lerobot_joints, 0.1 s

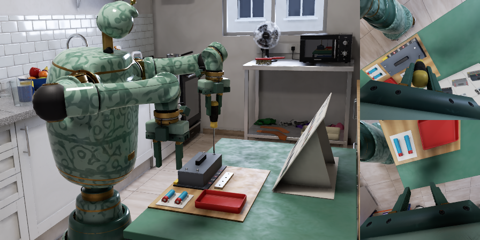R joints 117 73 -103 121 -119 109 -72, 417 -338 177, 0 1 -100, 99 -11 0, 50. L joints 104 29 -80 106 -127 127 163, 449 103 226, -4 2 -100, 76 65 -2, 29. Torso joints 276. Base. Camera 768 -1375 568, -28 93 -24, 96 28 -3
{"right_j1.pos": 117.1, "right_j2.pos": 72.7, "right_j3.pos": -103.4, "right_j4.pos": 120.6, "right_j5.pos": -119.1, "right_j6.pos": 108.8, "right_j7.pos": -71.5, "right_grip.pos": 46, "left_j1.pos": 104.2, "left_j2.pos": 29.4, "left_j3.pos": -80.3, "left_j4.pos": 106.0, "left_j5.pos": -126.7, "left_j6.pos": 127.3, "left_j7.pos": 162.9, "left_grip.pos": 26, "t1.pos": 275.8, "forward.pos": 0.0, "left.pos": 0.0, "turn_left.pos": 0.0}

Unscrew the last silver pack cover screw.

{"right_j1.pos": 117.1, "right_j2.pos": 72.8, "right_j3.pos": -103.4, "right_j4.pos": 120.6, "right_j5.pos": -119.1, "right_j6.pos": 108.8, "right_j7.pos": -71.5, "right_grip.pos": 46, "left_j1.pos": 105.7, "left_j2.pos": 29.1, "left_j3.pos": -81.3, "left_j4.pos": 105.7, "left_j5.pos": -126.1, "left_j6.pos": 127.6, "left_j7.pos": 159.3, "left_grip.pos": 17, "t1.pos": 275.8, "forward.pos": 0.1, "left.pos": -0.1, "turn_left.pos": 0.0}
